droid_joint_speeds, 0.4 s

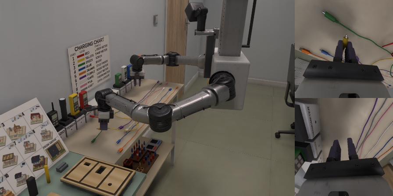R joints 75 44 -71 96 77 -103 132, 556 -264 82, 1 -9 -100, -99 -12 0, 22. L joints 77 43 -75 77 76 -91 47, 636 319 60, 9 3 -100, 24 -97 0, 11. Torso joints 192. Base. Camera 249 1496 768, 12 -90 -41, -99 -13 0

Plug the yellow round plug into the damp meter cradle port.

[0.00, 0.00, 0.00, 0.00, 0.00, 0.00, 0.00, 0.77, -0.03, 0.31, -0.01, 0.21, 0.06, 0.02, 0.10, 1.00, 0.000, 0.000, 0.000, -0.188]
